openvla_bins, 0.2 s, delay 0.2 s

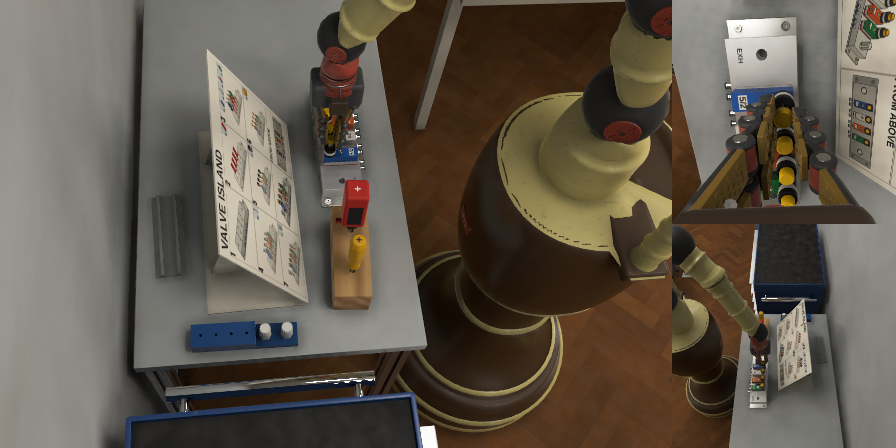R -10 -175 1384, -7 46 88, -99 6 -11, 14. Base. Camera 1280, 7 -46 -89

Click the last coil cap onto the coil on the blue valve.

128 130 133 128 128 128 14 128 128 128
